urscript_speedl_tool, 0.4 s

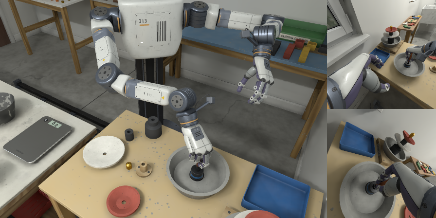R 124 687 561, 0 100 -3, 47 -3 -88, 4, tips 16 33 124, 23 47 123, 6 57 125, -10 43 56, -22 42 51. L 294 538 736, -46 87 -18, -35 0 94, 60, tips 15 -10 124, 23 -84 126, 6 -84 125, -10 -40 66, -21 -38 60. Base. Camera 782, 0 63 77, 100 0 0

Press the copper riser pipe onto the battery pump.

speedl(in_tool([-0.082, -0.030, -0.032, -0.01, 0.05, 0.01]), a=5) # right
rq_move(54) # right
set_thumb([-0.002, -0.085, 0.000]) # right
set_index([0.005, 0.101, 0.005]) # right
set_middle([0.000, 0.084, 0.001]) # right
set_ring([0.000, -0.006, 0.015]) # right
set_little([-0.001, -0.003, 0.012]) # right
speedl(in_tool([0.000, 0.000, 0.000, 0.00, 0.00, 0.00]), a=5) # left
rq_move(97) # left
set_thumb([0.000, 0.000, 0.000]) # left
set_index([0.000, 0.000, 0.000]) # left
set_middle([0.000, 0.000, 0.000]) # left
set_ring([0.000, 0.000, 0.000]) # left
set_little([0.000, 0.000, 0.000]) # left
set_base([0.000, 0.000, 0.000])
